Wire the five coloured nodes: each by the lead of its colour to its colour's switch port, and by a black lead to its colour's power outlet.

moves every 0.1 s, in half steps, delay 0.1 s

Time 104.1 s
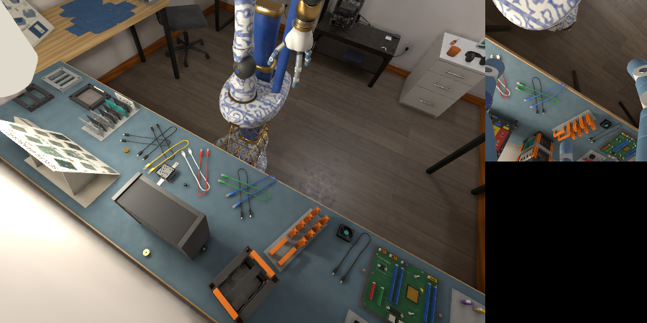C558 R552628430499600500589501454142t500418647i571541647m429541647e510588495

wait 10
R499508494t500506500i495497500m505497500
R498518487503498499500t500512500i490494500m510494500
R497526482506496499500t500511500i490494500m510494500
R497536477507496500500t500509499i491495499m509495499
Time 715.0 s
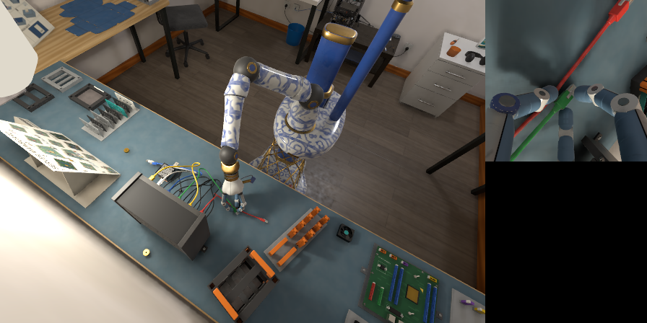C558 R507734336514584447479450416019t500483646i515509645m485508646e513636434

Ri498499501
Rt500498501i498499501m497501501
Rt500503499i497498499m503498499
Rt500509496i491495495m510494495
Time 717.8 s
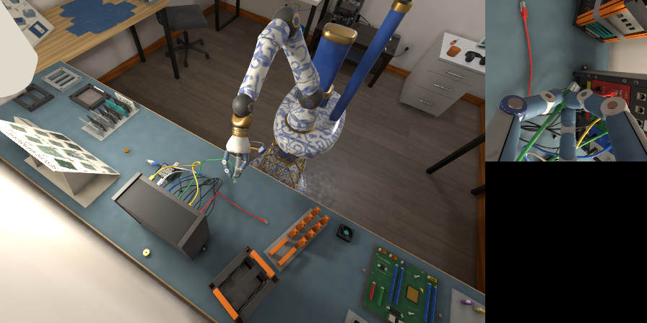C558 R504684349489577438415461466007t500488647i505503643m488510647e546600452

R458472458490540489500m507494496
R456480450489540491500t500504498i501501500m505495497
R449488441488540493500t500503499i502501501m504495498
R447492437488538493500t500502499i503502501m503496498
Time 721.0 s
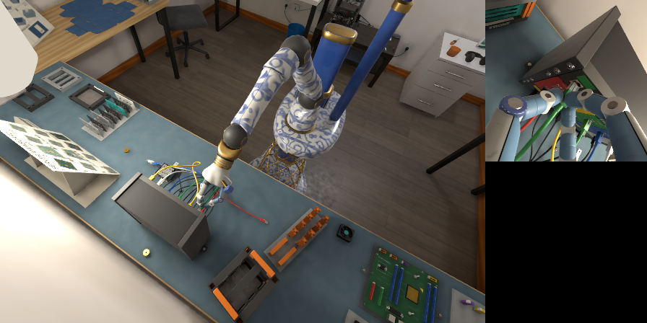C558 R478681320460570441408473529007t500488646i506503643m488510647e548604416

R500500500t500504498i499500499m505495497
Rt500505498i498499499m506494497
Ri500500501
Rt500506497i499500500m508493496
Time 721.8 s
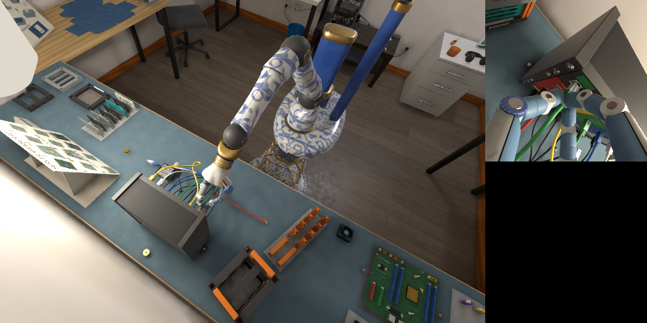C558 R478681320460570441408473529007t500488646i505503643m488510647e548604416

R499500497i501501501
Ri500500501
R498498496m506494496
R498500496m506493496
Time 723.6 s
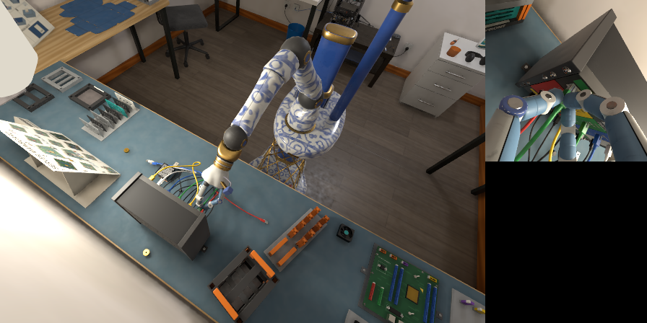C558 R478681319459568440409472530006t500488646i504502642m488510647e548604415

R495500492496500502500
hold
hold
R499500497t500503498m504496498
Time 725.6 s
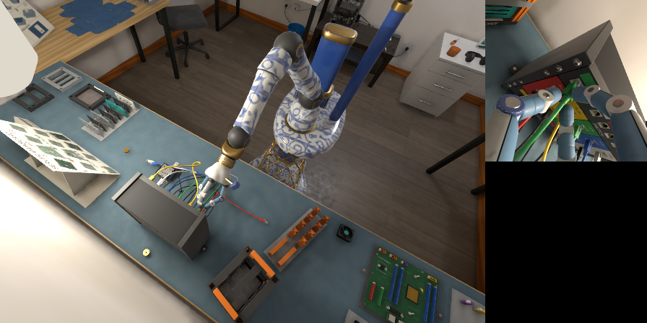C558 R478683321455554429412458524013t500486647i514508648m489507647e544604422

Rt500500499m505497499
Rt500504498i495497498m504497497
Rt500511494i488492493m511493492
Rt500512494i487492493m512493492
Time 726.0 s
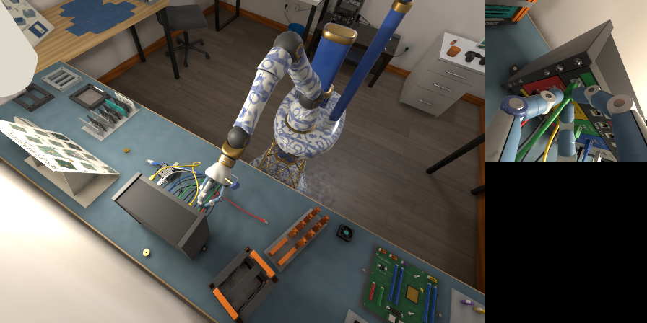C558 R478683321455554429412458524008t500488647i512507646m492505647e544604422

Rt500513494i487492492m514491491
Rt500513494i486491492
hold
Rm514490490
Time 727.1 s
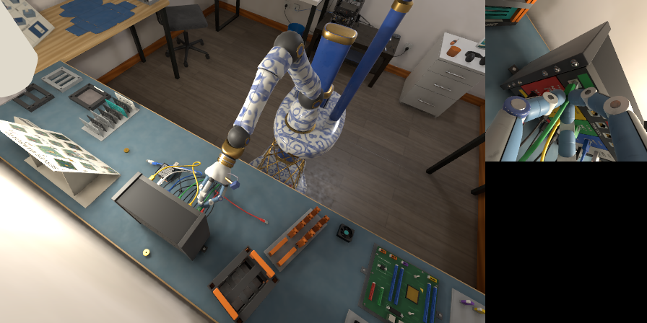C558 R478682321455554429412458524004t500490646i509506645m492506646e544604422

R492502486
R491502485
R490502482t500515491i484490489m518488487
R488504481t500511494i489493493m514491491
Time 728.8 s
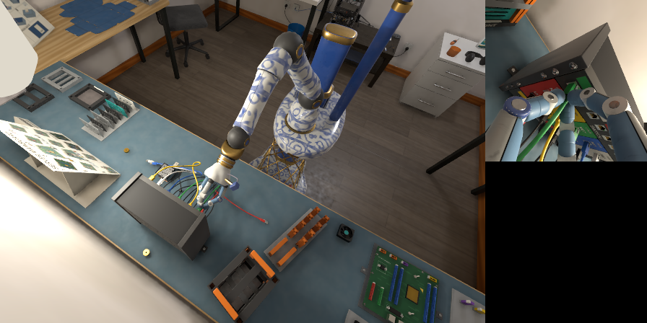C558 R478682320455554429412458524005t500490647i509505645m492506647e544604421

R503498507t500506496i495497496m507494494
R504496509t500496499i503501500m498500498
R510490518502498501500t500490500i508504502m491504500
R518480525502498504500t500490500i510505502m490504500
R529464534506498509500i507504501
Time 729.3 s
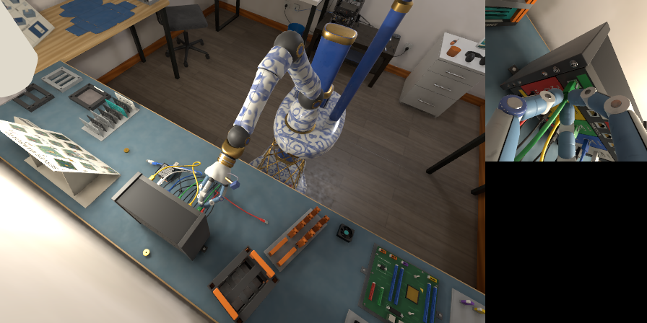C558 R479680322455554429412458523015t500483646i513507646m487508646e546602424

R540452541511496513500t500498500
R551442547523488519500
R558436547536478522500
R569434549543470522500
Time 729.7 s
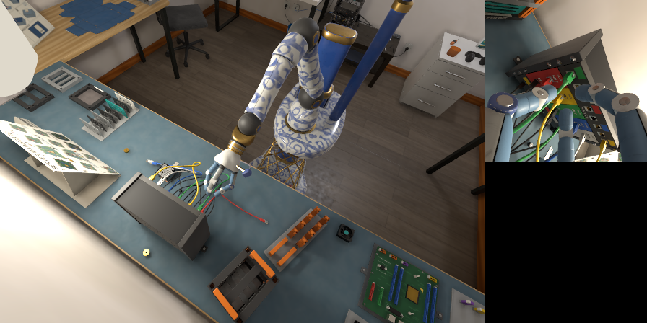C558 R488670331453557433417446512026t500479647i518510646m482510646e561593431

R577436550542464519500
R586460539543460514500
R589490524541456509500
R576530507536452499500
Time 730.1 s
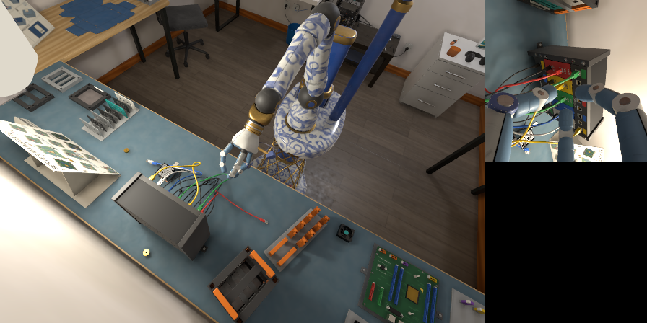C558 R505661340461571441426438474026t500479647i518510646m482510646e575589439

R557558495530448486500
R539578486525446478500
R529586480520446475500
R524590477512446472500
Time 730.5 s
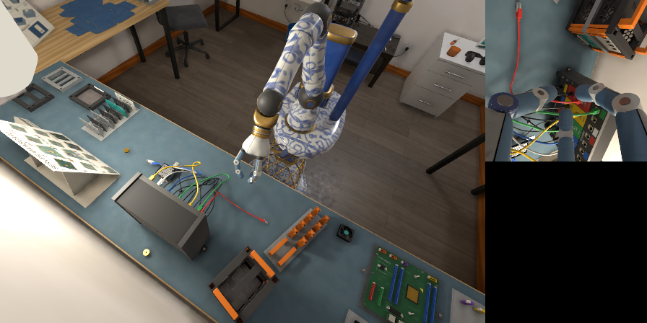C558 R517674339489585448438453437026t500479647i518510646m482510646e553595440

R518592478506446471500
R516594477501444472500
R515594476497446475500
R516596474492446474500
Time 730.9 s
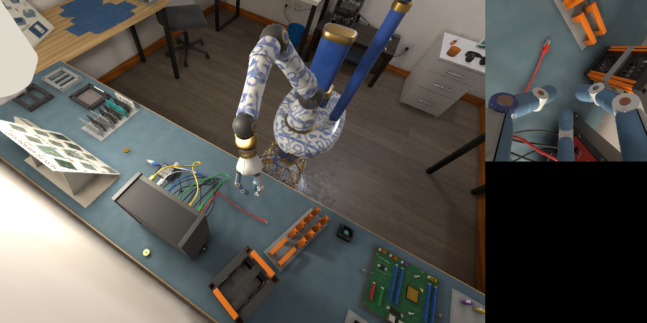C558 R522693335526585455461467414026t500479647i518510646m482510646e525617436

R516596474490448475500
R516590477489456479500
R517584480491466485500
R518574483494480487500
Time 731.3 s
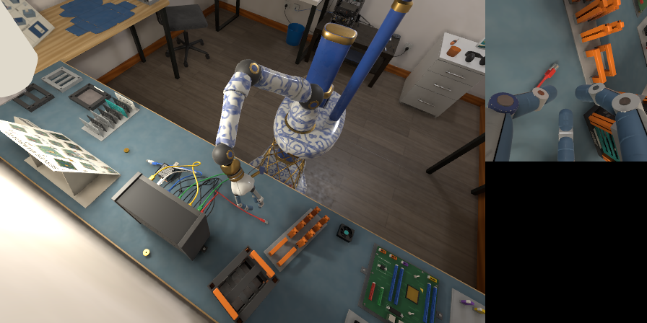C558 R526713330554576464487465407026t500479647i518510646m482510646e511643426

R517564484497490489500
R513546489500496493500
R510530495500498496500
R504514498
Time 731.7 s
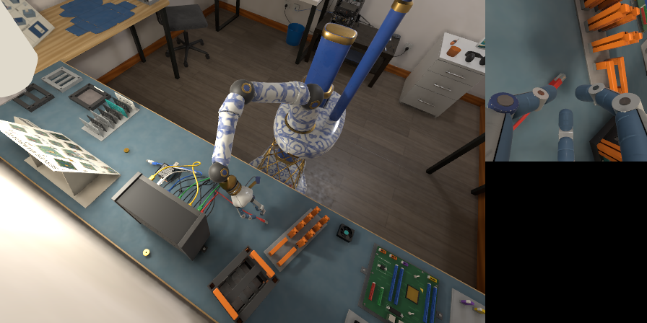C558 R530725327563571467492464407026t500479647i518510646m482510646e510653421

R501504498
hold
hold
hold
R511508497506500513500
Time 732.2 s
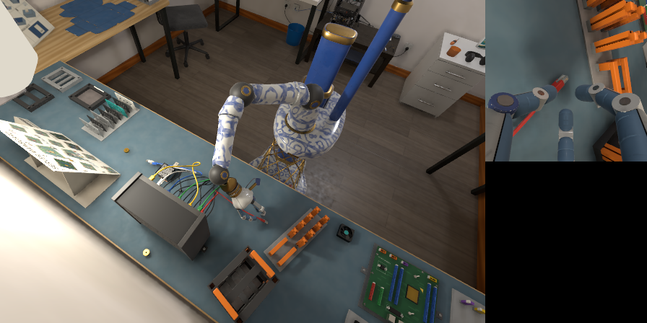C558 R530726327563570467492465407026t500479647i518510646m482510646e510654421

R519518495512498526500e518460474
R525520494516498531500e526452465
R524522496518498532500
R524522496516498531500
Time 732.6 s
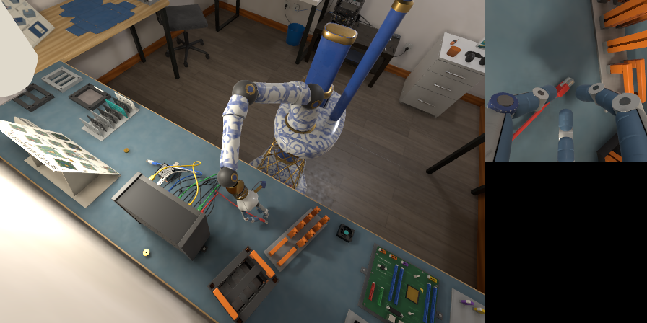C558 R533730326550583475498472404026t500479647i518510646m482510646e515644414

R522520495514498530500
R512518496509500520500
R503514495504500509500
R497510493m500500501
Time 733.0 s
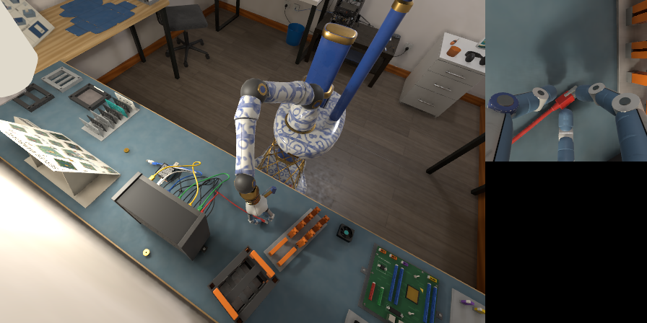C558 R536734325535592482503480402026t500479647i518510646m482510646e520639407

R495508490500500500500t500501500i499500501m501500501
R494506487499500497500t500503499i497498499m503498499
R494504487498500496500t500502500i499499500m502499500
R497504489497500493500t500502500i497498499m503498499
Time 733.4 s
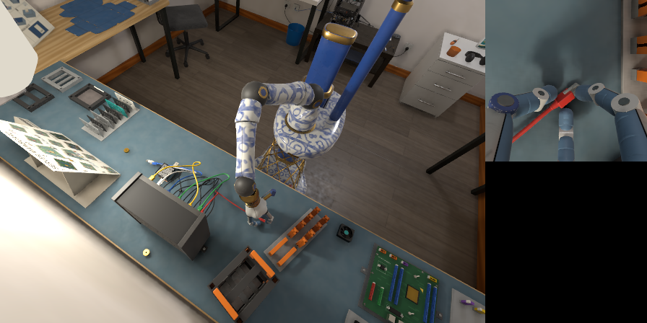C558 R535736323536592483503480402023t500481646i517510646m483510646e520641406

R500504493495500492500t500506498i491495496m509495496
R500504496495500492500t500511495i485492492m515492492
Ri488493494m512493494
Rt500503499i496498499m502498499
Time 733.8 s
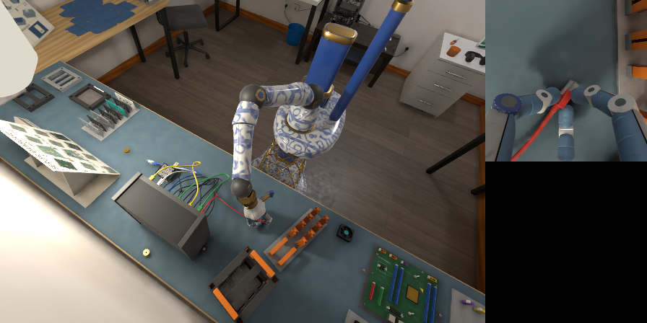C558 R535736322540589480502478403010t500485645i512506644m491506643e518644406

hold
Rt500504498i496499498m502498499
R500502500498500499500t500502499i498500500m500499500
R499504502493500489500
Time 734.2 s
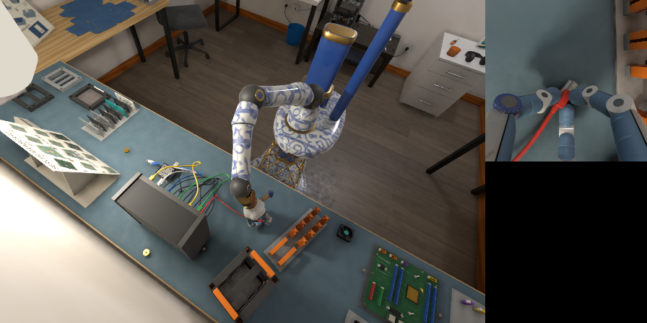C558 R535736322541589480502477403011t500485645i511506644m490506644e518644407

R496506502489500477500
R493506503486500470500
R494504501485500467500t500503499i497497498m503497498
R494504501485500467500t500504499i496497498m504497498
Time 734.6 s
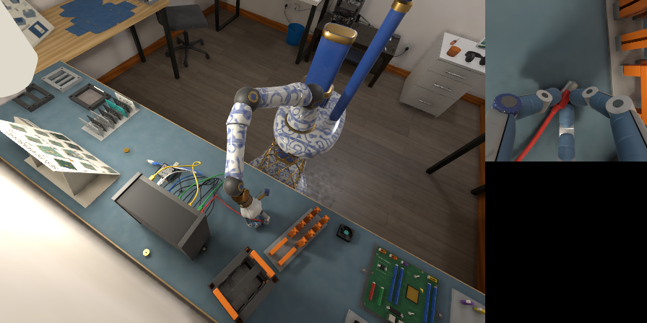C558 R535736322554580474498470405011t500485645i511507644m490507644e512655412

R494504501482502468500i495496497m505496497
R493504503482502468500t500505498i494495496m506496497
R493504503482500468500t500506498i493494496m506495497
R494506501484500469500t500507497i492494495m506495497
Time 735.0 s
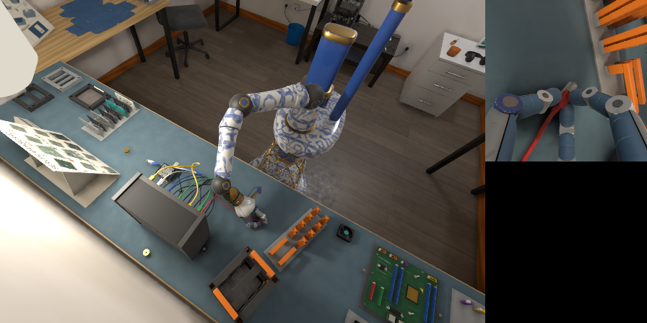C558 R534736322571561465489461409009t500486645i510506644m492507643e509669417

R494504501486500470500t500508496i490494494m506494496
R496504502489500479500t500509496i489493493m507493496
R496502502497500493500t500510495i488492492
R497498501504502509500
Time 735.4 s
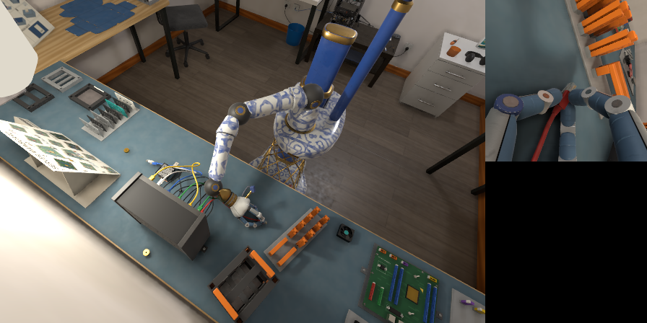C558 R534736322580545461483456412008t500487645i510506645m493507643e508678418

R501498498509500520500e499464502
R503496499510500525500
R504496498512500526500t500505498i493494495m501494498
R504498498512500526500
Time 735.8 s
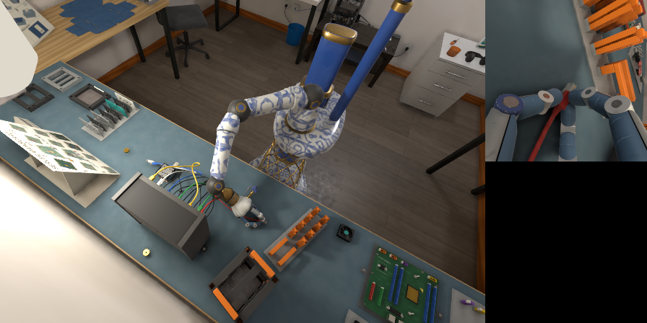C558 R534736322574557464487459410008t500487644i510506645m493507643e508672418

R504498498511500523500
R503500499508500514500m503494498
Rt500506497i492493494m505493497
Rt500508497i490493493m506492496
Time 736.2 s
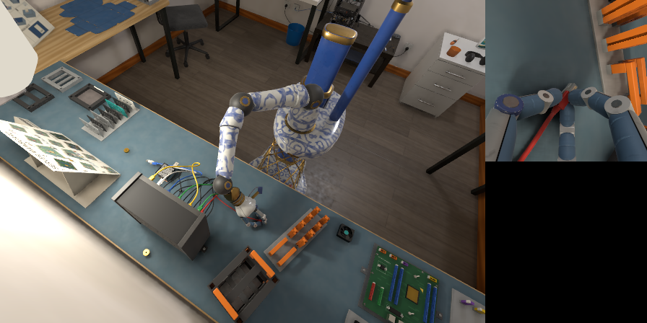C558 R534736322564570468493464407008t500486645i510506644m491507644e510661415

Rt500509496i489492492m508491495
R500500500
R501492503500496500500i489491492
R502484508500492500500
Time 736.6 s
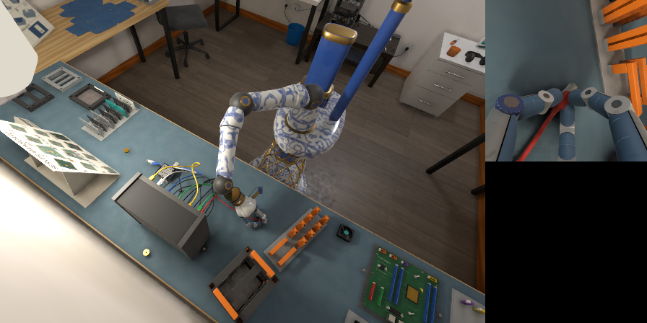C558 R534736322564570469494464407008t500486645i509506644m492506644e510661415

R506478520500486500500t500506497i494494495m502495498
R511478532500478500500
R515482544500472500500
R519488554500470500500i493494495m504495498
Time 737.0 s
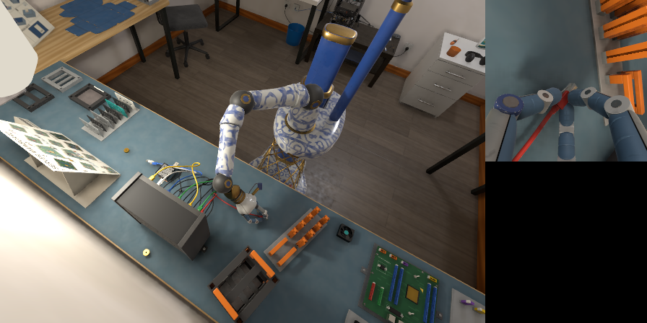C558 R536732328567571477505464407008t500485645i509506644m491506644e510658417

R519492561500468500500t500509496i492493494m505494497
R520496564500466500500t500510495i490492493m507493495
R520498564500464500500t500511495i490491492e495500516
R521500565500466500500
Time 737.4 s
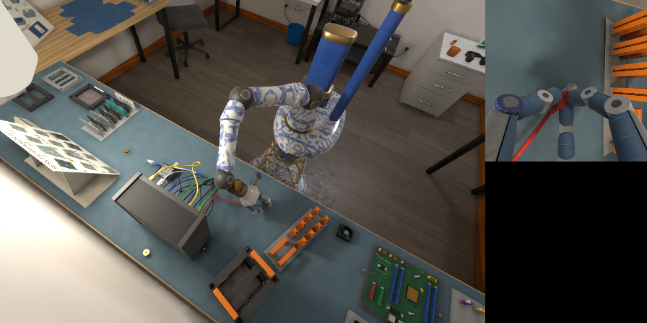C558 R540731341570571492527464410008t500485645i509505644m492505644e509656420

R520502564500466500500
R519504561502466501500
R518508555503470499500
R516512547501474498500
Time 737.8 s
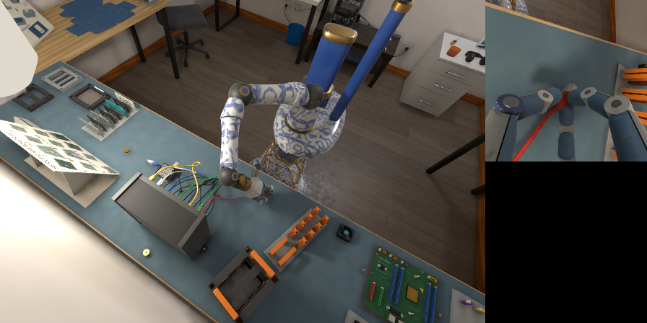C558 R544731354570571510547464419008t500486645i509505644m492505643e509655423

R513514536500478500500t500509496i492492494m504495498
R509516527500482500500t500507496i495493495m501496499
R507518516500486500500
R502516508500490500500
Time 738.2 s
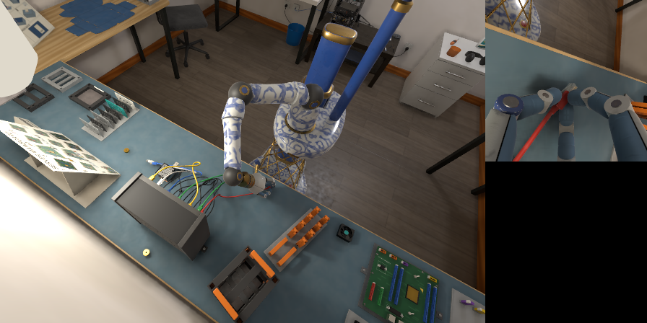C558 R546734362568570520558464427008t500485645i510505644m491506644e509656423

R501510503i495494496
Rt500506498i496495497m501497499
R501502498t500501500i499498499m501499500
R503500495t500499501i500501500m500499500
